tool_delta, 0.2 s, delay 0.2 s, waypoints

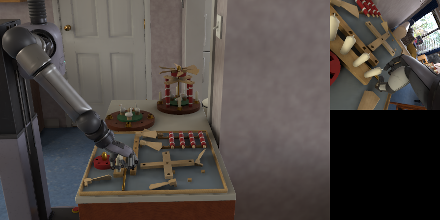R -133 559 939, 0 100 -1, 100 0 4, 11, tips 14 22 90, 15 54 91, 5 36 62, -8 34 56. Base. Camera 598, 0 35 94, 100 1 0

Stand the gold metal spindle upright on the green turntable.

R502499528500500500499t500502499i500500500m500500500r500500501 B500500500
